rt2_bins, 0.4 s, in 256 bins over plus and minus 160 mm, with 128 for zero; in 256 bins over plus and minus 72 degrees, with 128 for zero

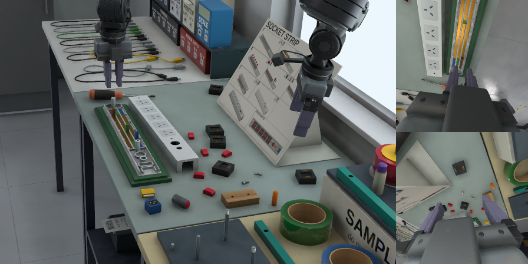R 425 -161 177, -9 20 -98, -37 -91 -15, 94. L 88 275 127, 0 0 -100, -100 0 0, 20. Base. Camera -280 -1317 786, 33 83 -44, 94 -34 5

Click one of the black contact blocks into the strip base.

0 150 135 140 116 122 137 0 128 128 128 128 128 128 202 128 128 128
